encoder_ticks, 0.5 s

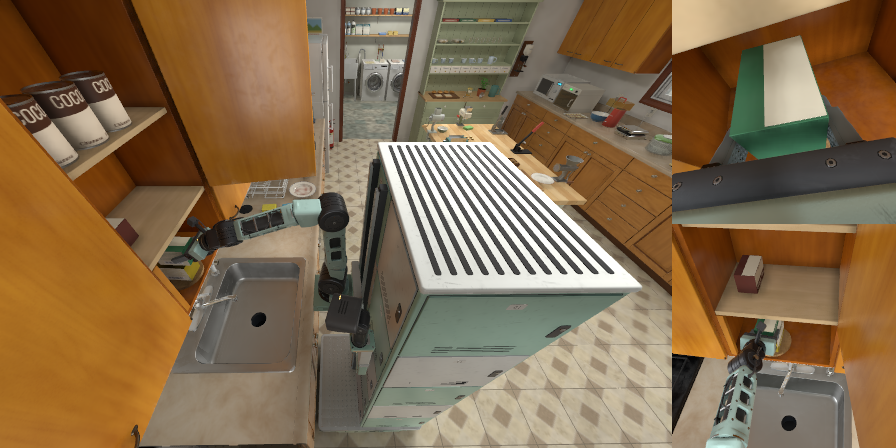R joints 9 -5 18 110 -39 15 45, 757 -70 142, 90 -5 -44, -5 -100 0, 69. Torso joints 755. Camera 219 496 809, -1 -73 -69, -100 1 0
2155,1987,2254,3295,1602,2222,2559,69,755

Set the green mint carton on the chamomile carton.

2184,2046,2287,3278,1418,2198,2732,90,755
